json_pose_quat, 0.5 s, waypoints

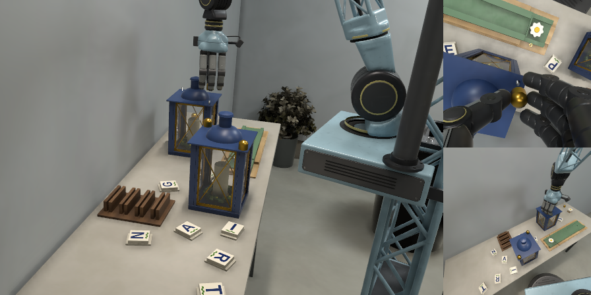R 611 -55 284, -3 4 -100, -56 83 5, 20, tips 0 -20 176, 30 16 177, 0 23 179, -30 16 177. Camera -131 1209 651, 44 -81 -38, -87 -50 7
{"arm": {"position": [0.611, -0.055, 0.284], "rotation": [0.008, 0.292, -0.956, -0.026], "gripper": 0.020, "thumb": [0.000, -0.020, 0.176], "index": [0.030, 0.016, 0.177], "middle": [0.000, 0.023, 0.179], "ring": [-0.030, 0.016, 0.177]}}

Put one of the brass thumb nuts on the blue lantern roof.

{"arm": {"position": [0.610, -0.055, 0.278], "rotation": [0.008, 0.291, -0.956, -0.025], "gripper": 0.006, "thumb": [0.000, -0.015, 0.174], "middle": [0.000, 0.014, 0.176]}}
